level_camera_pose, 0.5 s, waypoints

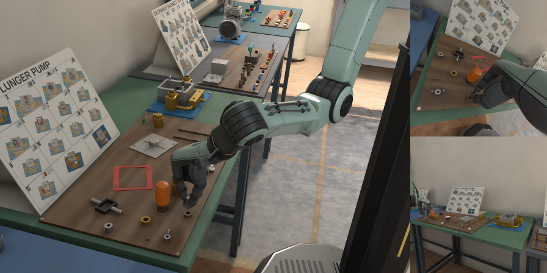R -5 593 795, 0 100 -1, -69 0 72, 0, tips 19 43 149, 22 69 151, 8 53 77, -14 51 68. Base. Camera 1458, 3 48 88, 100 -6 0
R499648449500600499431500572000t500500500i500500500m500500500r500500500 B500500500

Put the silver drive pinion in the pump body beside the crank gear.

R498640455500600500431500572000t500509497i501490497
